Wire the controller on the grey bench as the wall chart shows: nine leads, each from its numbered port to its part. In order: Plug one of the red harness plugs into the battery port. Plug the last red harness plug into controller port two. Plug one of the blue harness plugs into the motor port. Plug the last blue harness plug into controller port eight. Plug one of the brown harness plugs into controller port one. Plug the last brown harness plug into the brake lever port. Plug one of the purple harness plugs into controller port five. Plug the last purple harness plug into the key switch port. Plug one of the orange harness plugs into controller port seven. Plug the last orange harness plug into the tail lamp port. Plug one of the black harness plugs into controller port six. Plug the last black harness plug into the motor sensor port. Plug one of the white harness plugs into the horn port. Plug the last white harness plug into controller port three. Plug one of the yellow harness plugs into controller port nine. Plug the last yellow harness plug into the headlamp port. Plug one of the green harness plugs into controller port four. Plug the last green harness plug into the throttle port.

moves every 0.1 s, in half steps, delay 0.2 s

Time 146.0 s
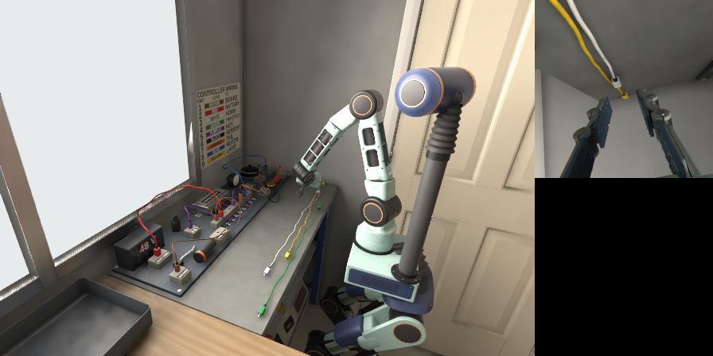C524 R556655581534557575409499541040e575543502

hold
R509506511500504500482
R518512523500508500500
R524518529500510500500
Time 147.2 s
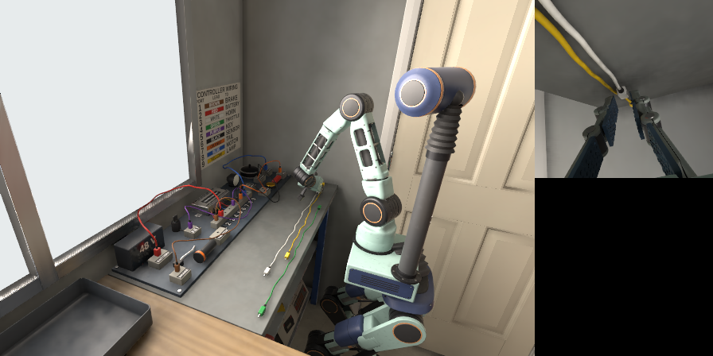C524 R562663587539557572412500548022e570547510

R499500502500500500478
hold
R500500500
hold
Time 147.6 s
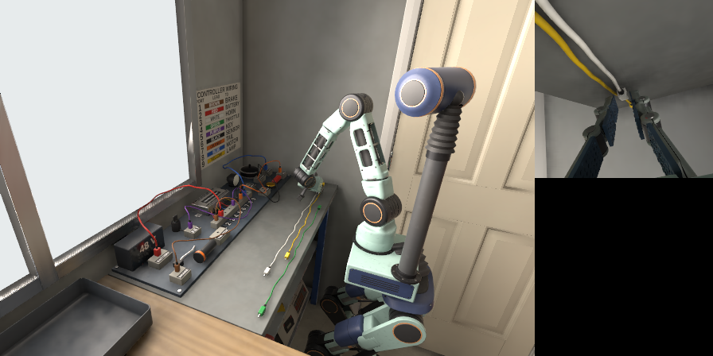C524 R561663587539557572412500547019e570547510

hold
hold
hold
hold
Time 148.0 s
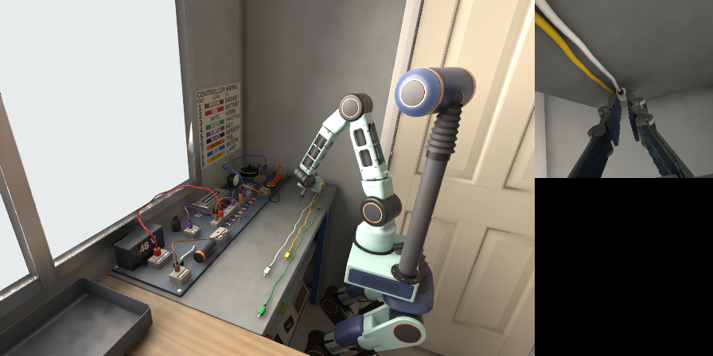C524 R561663587539557572412500547012e570547510

R496484495498502503500
R491464489495506507500
R485442483492518511500
R477428481485528519500
R468420480479534527500
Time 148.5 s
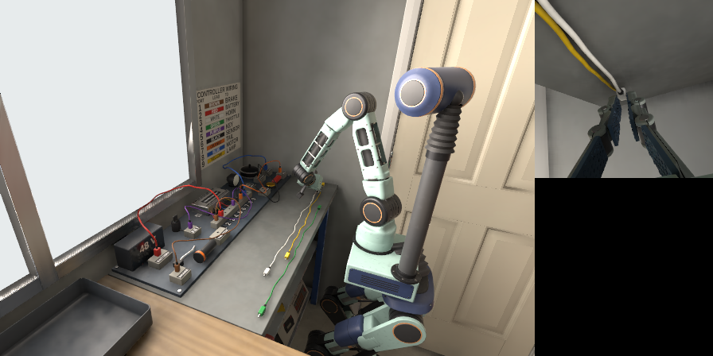C524 R560658585539560569414498551012e575544504

R460414480476538534500
R455418481475538539500
R449422482475538543500
R444430483477538547500
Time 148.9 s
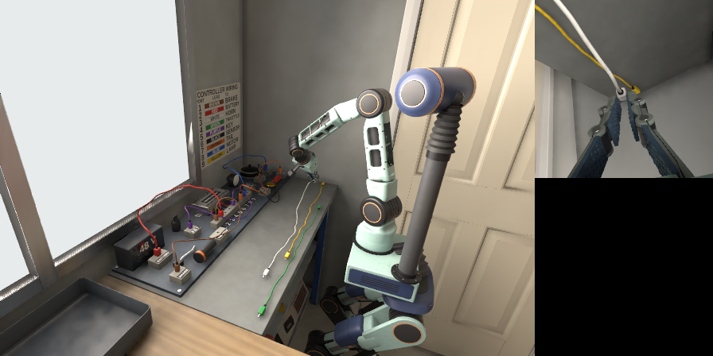C524 R552640581539578549431490572012e582540497

R441440483478538546500
R435450484479536548500
R433462488480536550500
R430470488482536551500
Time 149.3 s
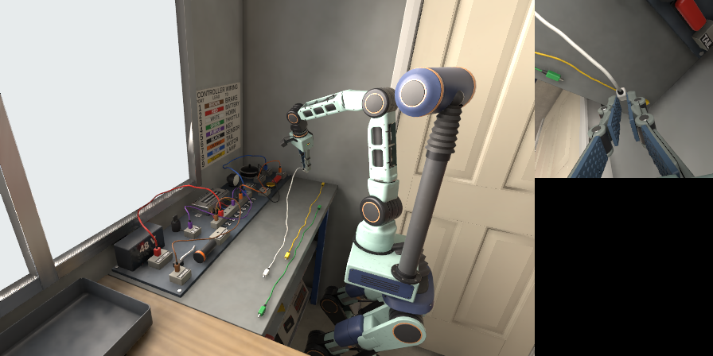C524 R542627578523593528456484588012e584540496

R428482489485536550500
R428498491486538551500
R430512493487538550500
R432530496490540549500
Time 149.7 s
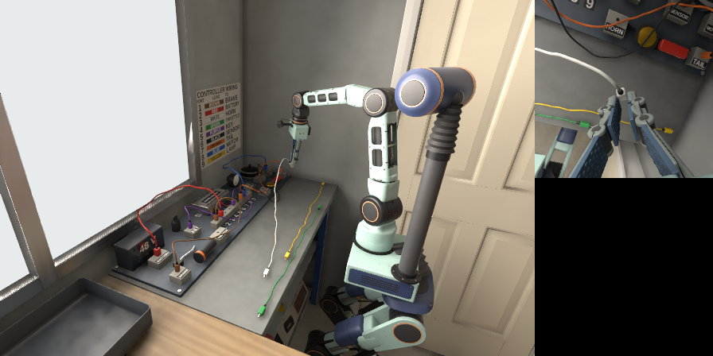C524 R526620575492599514487485598012e586540496

R437546500492540546500
R443564504496538541500
R453574509498532535500
R463574511498524523500
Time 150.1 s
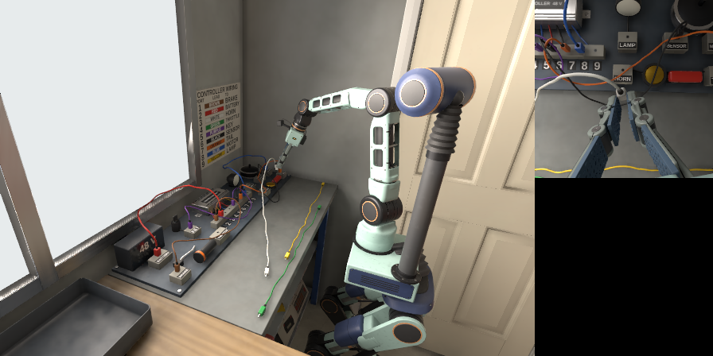C524 R511626574461591514520493598012e587539495

R472566512500518514500
R477552508500510507500
R487538505499504504500
R493520503
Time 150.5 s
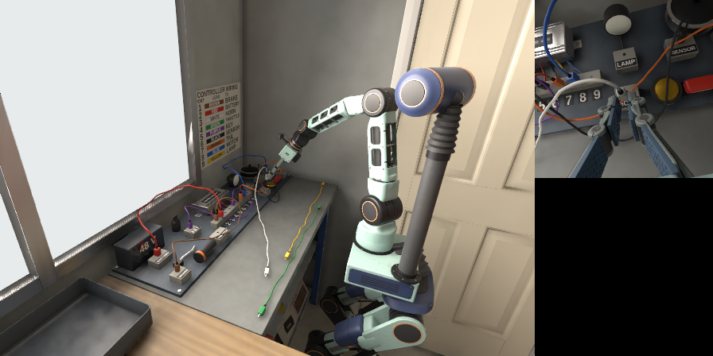C524 R503641577448583522538500592012e585540499

hold
hold
R489512505
R480522508
